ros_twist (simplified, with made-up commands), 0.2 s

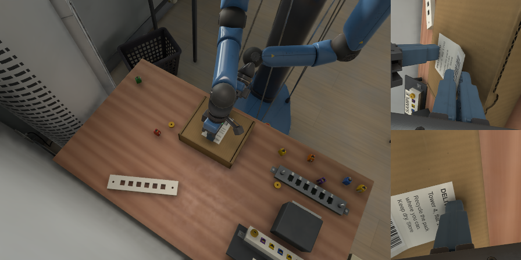R 564 21 81, 23 2 -97, 97 9 23, 0. L 452 10 89, 86 10 -50, -50 -5 -87, 8. Base. Camera 875 191 944, -32 -25 -92, -60 80 -1

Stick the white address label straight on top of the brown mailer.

right_twist: {linear: {x: 0.000, y: 0.000, z: 0.000}, angular: {x: 0.00, y: 0.00, z: 0.00}}
right_gripper: {position: 0.000}
left_twist: {linear: {x: -0.124, y: -0.002, z: 0.016}, angular: {x: 0.18, y: 0.01, z: -0.40}}
left_gripper: {position: 0.009}
cmd_vel: {linear: {x: 0.000, y: 0.000}, angular: {z: 0.00}}
